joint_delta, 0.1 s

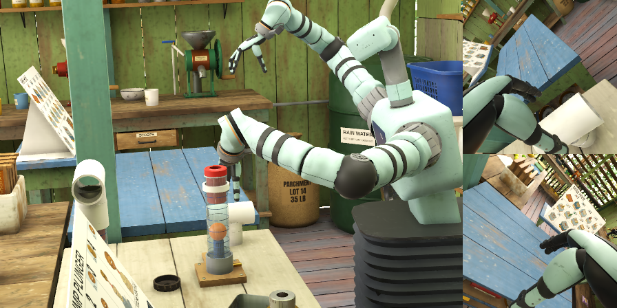R joints 145 88 -89 99 -113 108 -172, 493 -278 362, 0 0 -100, 100 0 0, 81, tips 13 -10 103, 18 89 104, 3 90 105. L joints 73 76 -38 95 137 -90 -7, 544 251 129, 0 0 -100, -36 93 0, 76, tips 12 5 105, 18 -83 106, 3 -83 105. Torso joints 165. Base. Camera 482 1836 601, 3 -97 -23, -100 -3 -4

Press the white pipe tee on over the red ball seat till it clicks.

R500500500500500500500500 L499501501501500502500499t500500500i500500500m500501501 B500500500
